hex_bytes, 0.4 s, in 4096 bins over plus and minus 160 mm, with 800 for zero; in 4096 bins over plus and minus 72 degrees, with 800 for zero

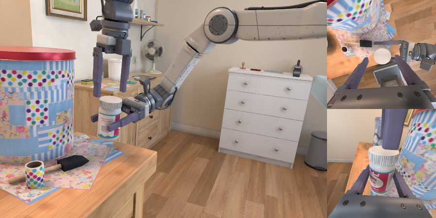R -146 224 645, -63 19 -75, -77 -11 62, 58. L -129 134 651, -7 99 8, 58 -2 81, 80. Camera 335, 2 26 96, 100 -7 0

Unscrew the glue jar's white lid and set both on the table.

8008008008008008006707F480A9077F980A7FF000
